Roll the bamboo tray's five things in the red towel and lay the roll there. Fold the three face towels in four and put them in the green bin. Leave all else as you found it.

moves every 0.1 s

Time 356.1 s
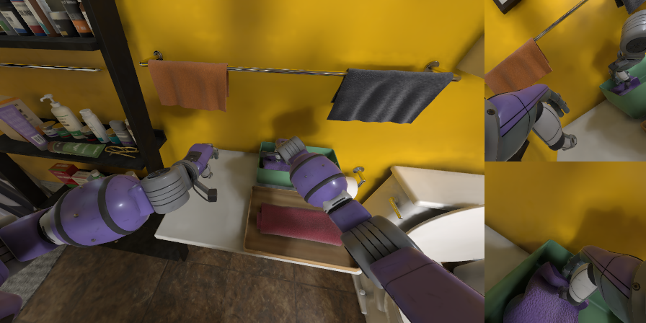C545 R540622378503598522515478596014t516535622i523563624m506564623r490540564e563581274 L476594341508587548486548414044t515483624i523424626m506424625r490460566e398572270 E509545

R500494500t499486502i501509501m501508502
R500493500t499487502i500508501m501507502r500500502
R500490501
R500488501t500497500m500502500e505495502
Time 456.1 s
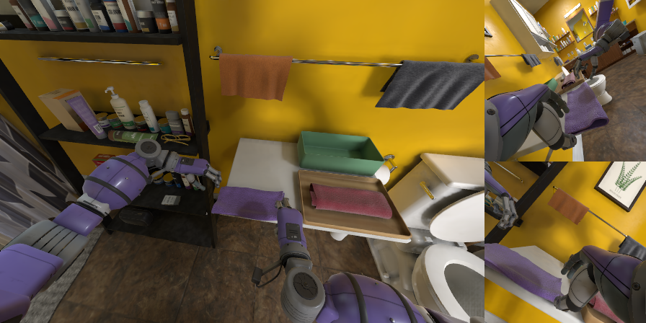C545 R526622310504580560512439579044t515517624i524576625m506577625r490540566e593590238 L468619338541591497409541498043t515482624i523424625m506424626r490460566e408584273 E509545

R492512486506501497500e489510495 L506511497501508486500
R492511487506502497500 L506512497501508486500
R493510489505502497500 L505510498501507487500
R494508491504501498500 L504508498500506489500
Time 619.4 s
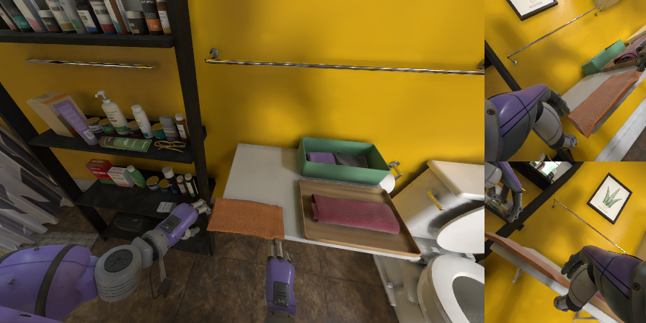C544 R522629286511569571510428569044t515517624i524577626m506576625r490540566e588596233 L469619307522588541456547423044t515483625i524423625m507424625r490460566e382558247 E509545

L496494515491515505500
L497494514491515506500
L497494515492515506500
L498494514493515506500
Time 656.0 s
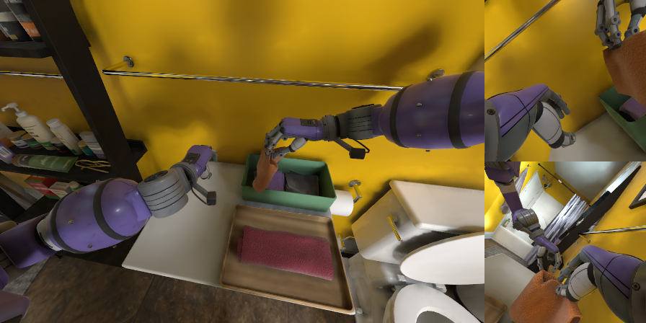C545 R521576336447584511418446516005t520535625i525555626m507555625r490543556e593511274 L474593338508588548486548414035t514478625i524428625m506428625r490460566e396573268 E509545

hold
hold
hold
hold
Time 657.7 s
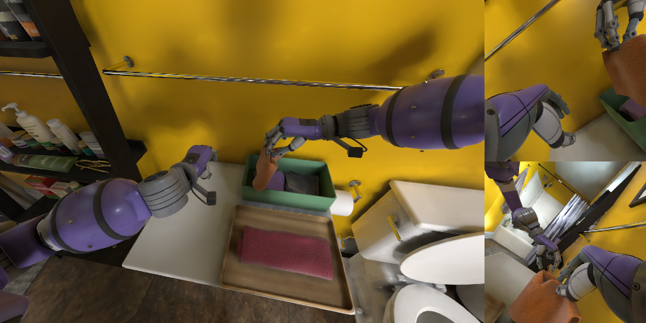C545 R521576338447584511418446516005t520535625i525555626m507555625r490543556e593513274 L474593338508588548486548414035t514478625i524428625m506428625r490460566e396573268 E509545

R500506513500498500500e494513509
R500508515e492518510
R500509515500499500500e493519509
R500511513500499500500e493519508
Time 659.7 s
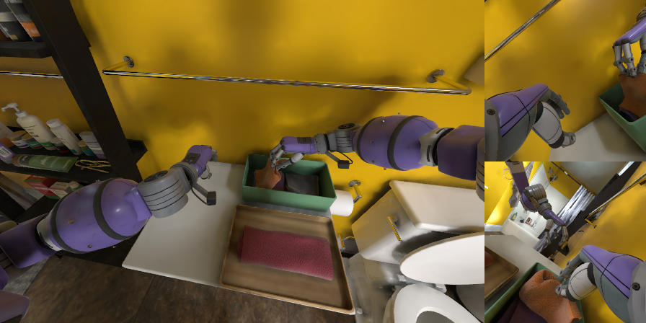C545 R529599346452587508414451514005t520535625i525555626m507554624r490543556e588535280 L474593338508588548486548414035t514478625i524428625m506428625r490460566e396573268 E509545

R511507498
R510507498500499499500
R510507498500500498500
R510507499500500498500
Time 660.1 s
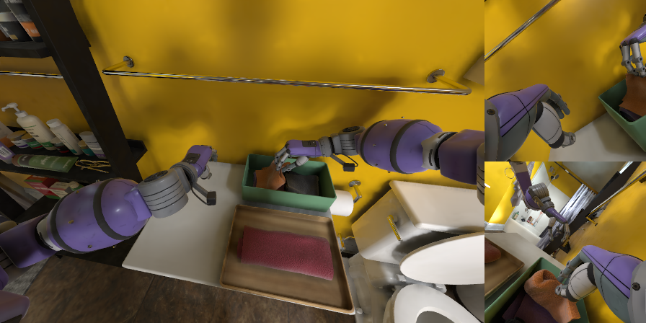C545 R534602346454588508413453515005t520535625i525555626m507554624r490543556e589537279 L474593338508588548486548414035t514478625i524428625m506428625r490460566e396573268 E509545

R510507499
R510507498500500499500
R510508498
R509508499500500498500
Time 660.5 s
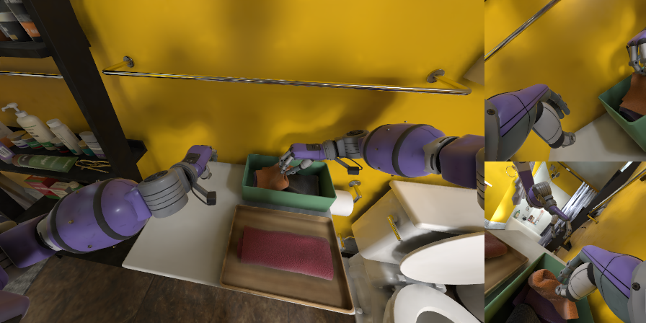C545 R538606345455589508412454515005t520535625i525555626m507554624r490543556e590538278 L474593338508588548486548414035t514478625i524428625m506428625r490460566e396573268 E509545

R509507499
R508506499
R508507499500500499500
R508507499499500498500
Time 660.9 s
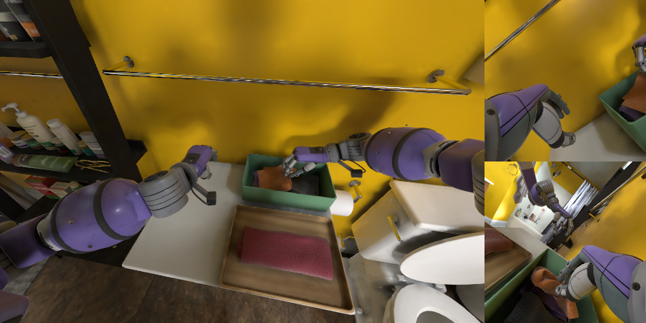C545 R542609345457590508411456515005t520535625i525555626m507554624r490543556e590540278 L474593338508588548486548414035t514478625i524428625m506428625r490460566e396573268 E509545

R507507499e501507498
R507507499500500499500
R507507499500500499500
R507506499500500498500
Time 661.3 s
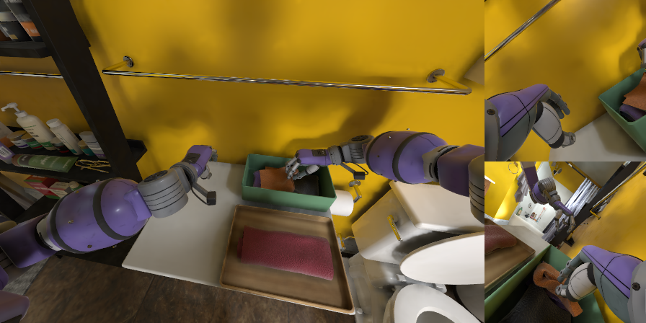C545 R545611344458591507411458515005t520535625i525555626m507554624r490543556e590543277 L474593338508588548486548414035t514478625i524428625m506428625r490460566e396573268 E509545

R506507499
R506506499500500498500
R505506499
R506505499500500498500
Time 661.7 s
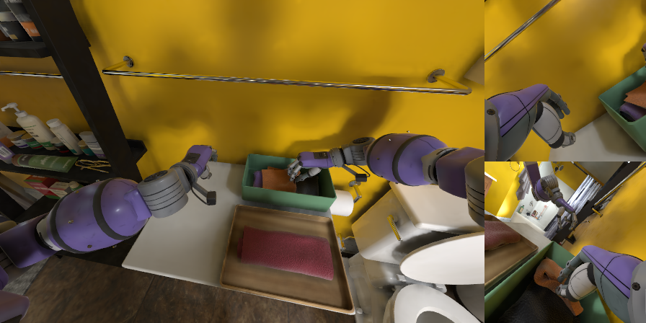C545 R547614344460592507410460515005t520535625i525555626m507554624r490543556e590544277 L474593338508588548486548414035t514478625i524428625m506428625r490460566e396573268 E509545

R505506499
R505505499499500498500
R504505499
R504504500
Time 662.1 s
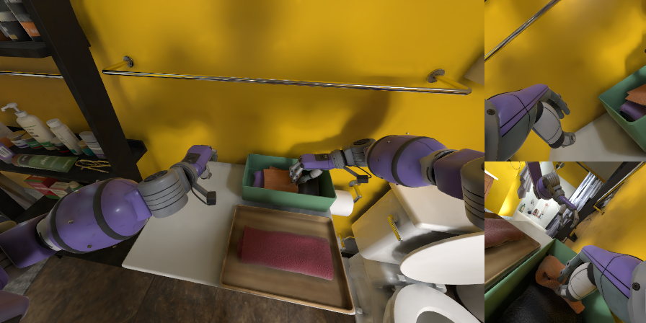C545 R549616343462592506409462515005t520535625i525555626m507554624r490543556e590545277 L474593338508588548486548414035t514478625i524428625m506428625r490460566e396573268 E509545

R503503500500500499500
R502502500
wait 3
R501500500t498518493i497490496m499495497r500499501
R501500500500500499500t497508497i498499499m499503500r500498504
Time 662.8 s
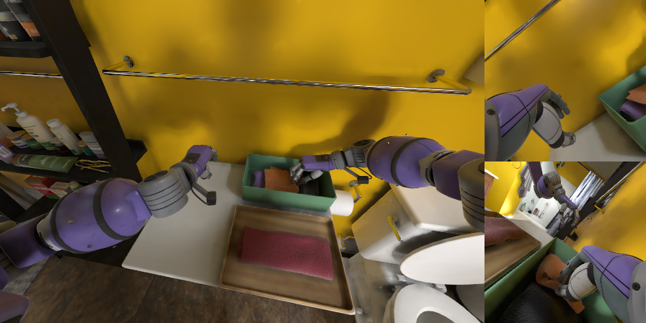C545 R550617343463593506409462515005t519535625i525555626m507554624r490543556e589545277 L474593338508588548486548414035t514478625i524428625m506428625r490460566e396573268 E509545

R501500500500500498500t496495499i500513500m500511501r500499506
R501500500500500497500t496491499i499513499m500513501r500498508
R502500500499500496500t497489500i499512499m500512501r500499506
R503500499499500495500t499493500i499505499m500506500
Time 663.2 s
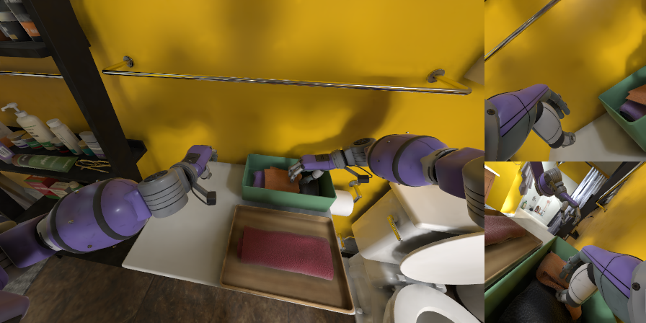C545 R551617343467594506407466516026t515527624i524567625m506567625r490541565e590544277 L474593338508588548486548414035t514478625i524428625m506428625r490460566e396573268 E509545

R502501499499499495500t500498500i500501500m500501500
R502501500499500495500
R502501500499500495500e502497498
R503500500500500495500
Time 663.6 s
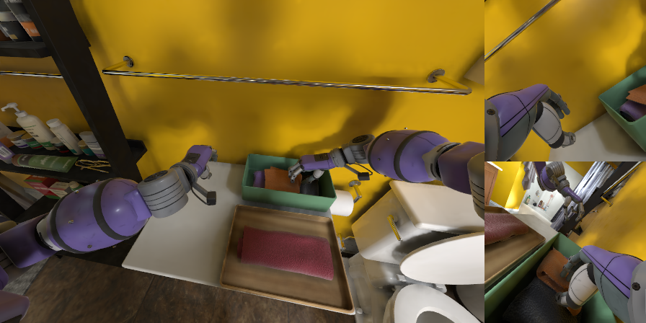C545 R552618343473596504405473516029t515525624i523569625m506569625r490541566e590541278 L474593338508588548486548414035t514478625i524428625m506428625r490460566e396573268 E509545

R503500499500500495500
R502500500499500495500
R502500500499500495500
R502500500499500495500e501497500
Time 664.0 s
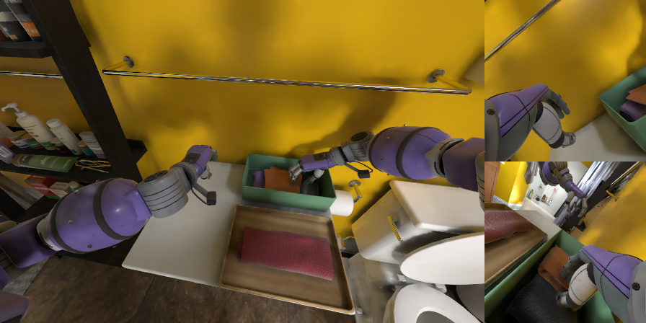C545 R553618343481598503403481516029t515525624i524569625m506568625r490541566e590539278 L474593338508588548486548414035t514478625i524428625m506428625r490460566e396573268 E509545

R502499499499500495500
R502500499499500496500
R502499500500500496500
R502500500499500495500
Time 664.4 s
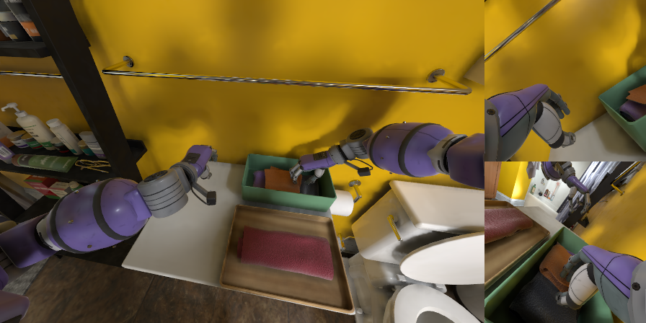C545 R554618342487599502402487516029t515525624i524569625m506568625r490541566e591537278 L474593338508588548486548414035t514478625i524428625m506428625r490460566e396573268 E509545

R502500500499500496500e500498500
R501500500500500497500e502502499
R502500499500500498500
R501500500500500498500
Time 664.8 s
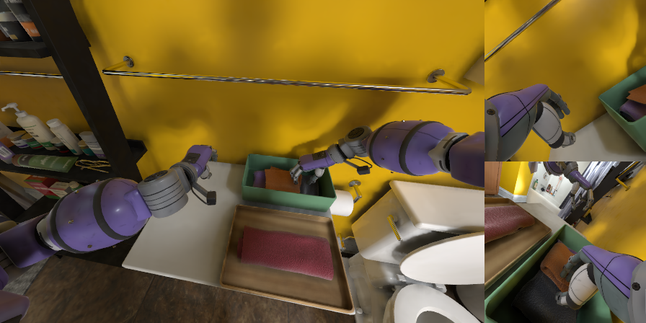C545 R555618342492600502402492516029t515525624i524569625m506568625r490541566e591537277 L474593338508588548486548414035t514478625i524428625m506428625r490460566e396573268 E509545

hold
hold
hold
R500499500
R500497500
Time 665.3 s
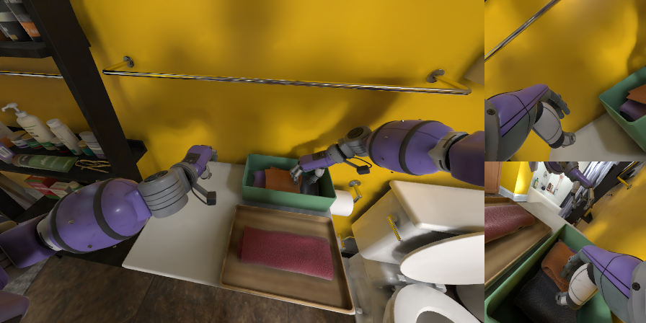C545 R555618342493600501402493516029t515525624i524569625m506568625r490541566e591537278 L474593338508588548486548414035t514478625i524428625m506428625r490460566e396573268 E509545

R501496500
R501495500500500501500
R501493500
R501491500500500501500
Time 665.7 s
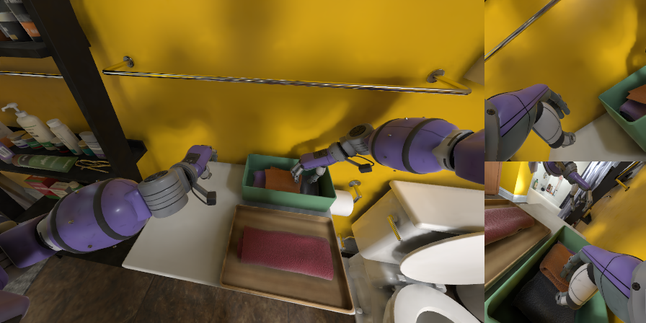C545 R556615342492600501402492516029t515525624i524569625m506568625r490541566e592535277 L474593338508588548486548414035t514478625i524428625m506428625r490460566e396573268 E509545

R501491499500500501500
R501490499500500502500
R501489500500500502500
R501488500500500502500
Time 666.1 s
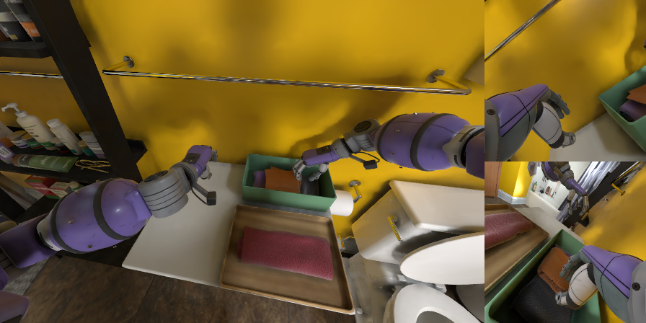C545 R556611342490600502402490516029t515525624i524569625m506568625r490541566e593533276 L474593338508588548486548414035t514478625i524428625m506428625r490460566e396573268 E509545

R500488500500500503500
R500486499501500504500
R500485499501500505500
R500484500501500505500
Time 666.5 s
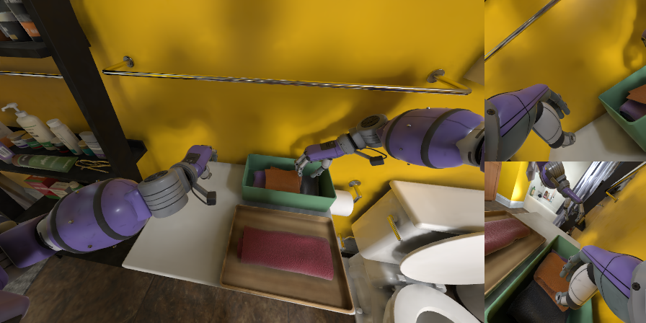C545 R556606342486599503402486516029t515525624i524569625m506568625r490541566e596531274 L474593338508588548486548414035t514478625i524428625m506428625r490460566e396573268 E509545

R500486500500500504500
R500489499500500503500
R500493499500500502500
R500496500500500502500
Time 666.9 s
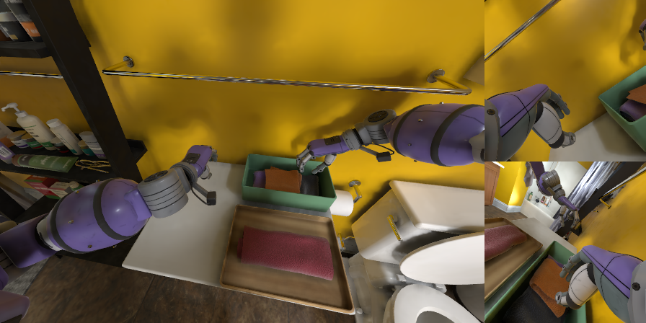C545 R556601342481598503403480516029t515525624i524569625m506568625r490541566e597530273 L474593338508588548486548414035t514478625i524428625m506428625r490460566e396573268 E509545

R500497500
R500499500
hold
hold
R500498499t500494500i500506500m500506500
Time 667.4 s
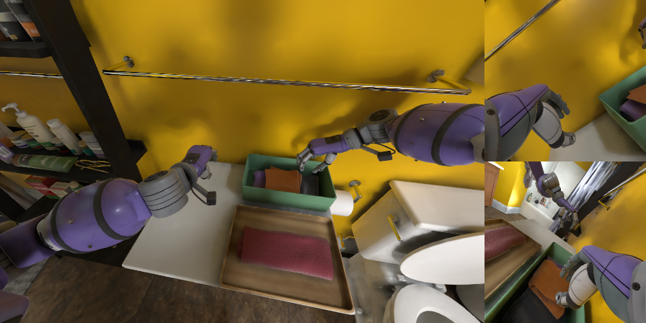C545 R556600342479598503404479516029t515525624i524569625m506568625r490541566e597530273 L474593338508588548486548414035t514478625i524428625m506428625r490460566e396573268 E509545

R500495498501500501500t500489500i500512500m500512500
R501489497501501502500t500486500i500514500m500515500
R502485497501502504500i500510500
R502480495501503505500t500494500
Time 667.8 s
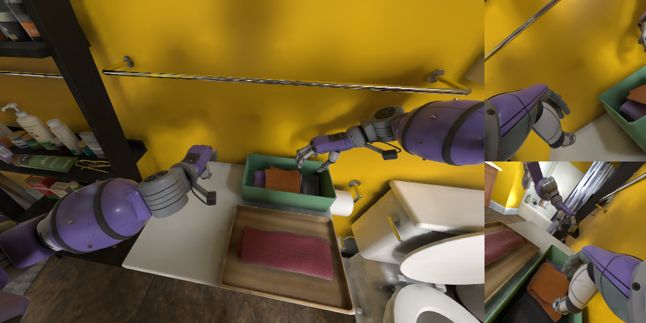C545 R556596341477597505404476517056t515512624i524583625m506583625r490541566e600529270 L474593338508588548486548414035t514478625i524428625m506428625r490460566e396573268 E509545

R503478493500504505500
R504476489501506505500
R505477485501507505500
R507479480501508505500
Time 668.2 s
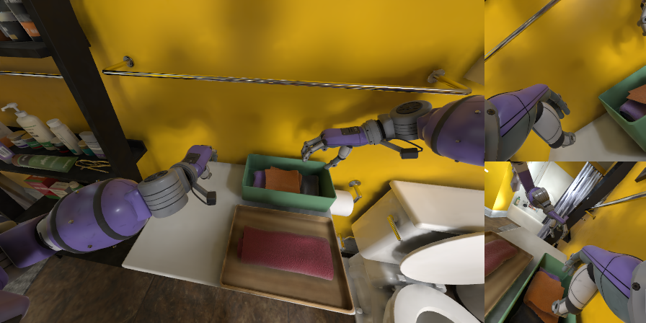C545 R557586336470595508408469525060t515509624i524584625m506584625r490541566e607524262 L474593338508588548486548414035t514478625i524428625m506428625r490460566e396573267 E509545

R509481476501510505500
R511482473502511505500
R511482470502511505500
R510482471501511504500
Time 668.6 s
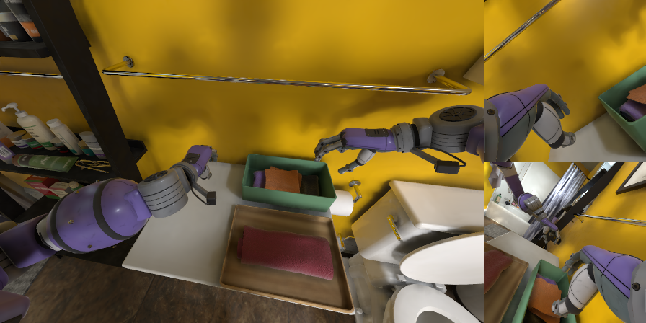C545 R561578326466593516415462537060t515509624i524584625m506584625r490541566e617522244 L474593338508588548486548414035t514478625i524428625m506428625r490460566e396573268 E509545

R510482471501511504500
R509484474502510504500
R508488479502508503500
R505491486501506502500e506509474
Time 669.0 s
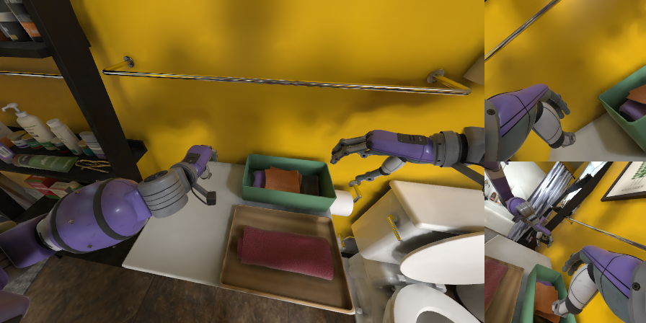C545 R565572315464590524424457548060t515509624i524584625m506584625r490541566e622524226 L474593338508588548486548414035t514478625i524428625m506428625r490460566e396573268 E509545

R503495491e503508485
R501498496500501501500e501505493
hold
hold
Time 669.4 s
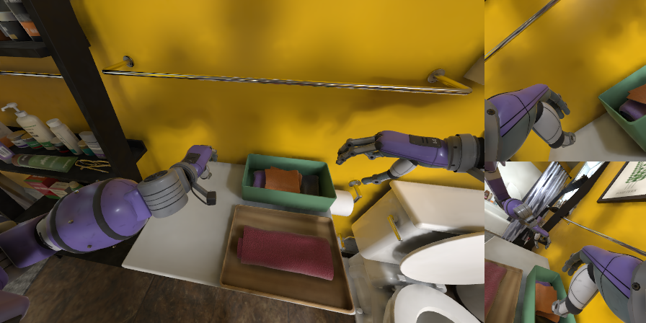C545 R565570313464590525426456550060t515509624i524584625m506584625r490541566e623526222 L474593338508588548486548414035t514478625i524428625m506428625r490460566e396573268 E509545

hold
hold
hold
hold
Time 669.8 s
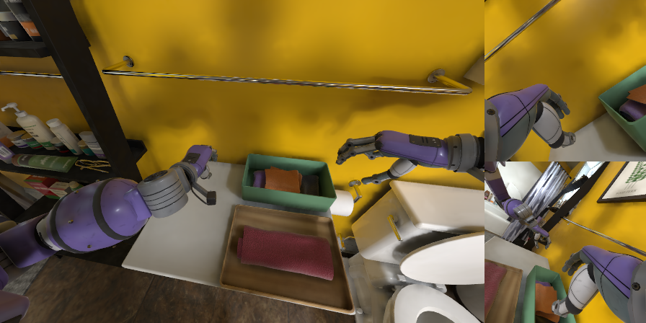C545 R565570313464590525426456550060t515509624i524584625m506584625r490541566e623526222 L474593338508588548486548414035t514478625i524428625m506428625r490460566e396573268 E509545

hold
hold
hold
hold
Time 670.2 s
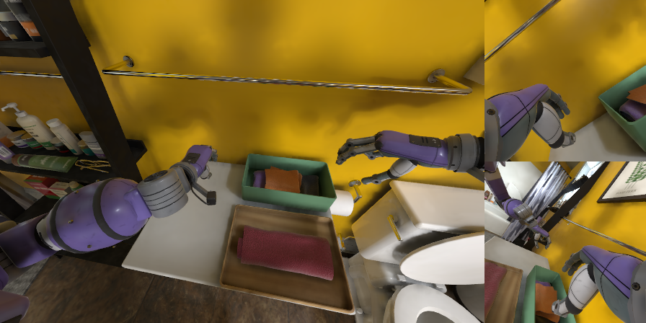C545 R565570313464590525426456550060t515509624i524584625m506584625r490541566e623526222 L474593338508588548486548414035t514478625i524428625m506428625r490460566e396573268 E509545

done
